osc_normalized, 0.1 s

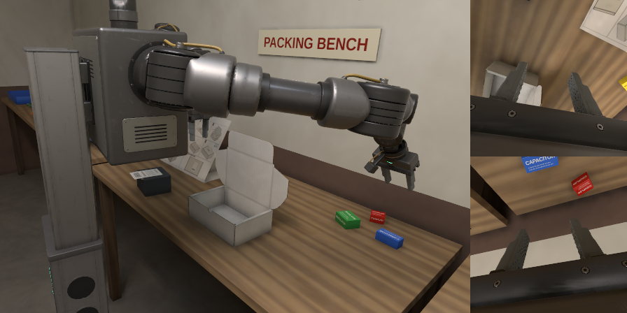R 745 -337 213, 53 4 -85, -9 100 -1, 60. L 387 289 242, 0 0 -100, 94 33 0, 60. Base. Camera -173 -848 583, 51 80 -32, 85 -53 4

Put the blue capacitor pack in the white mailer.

[0.000, 0.002, -0.056, 0.000, 0.000, 0.000, -0.09, 0.000, 0.000, -0.053, 0.000, 0.000, 0.000, -0.09, 0.000, 0.000, 0.000]
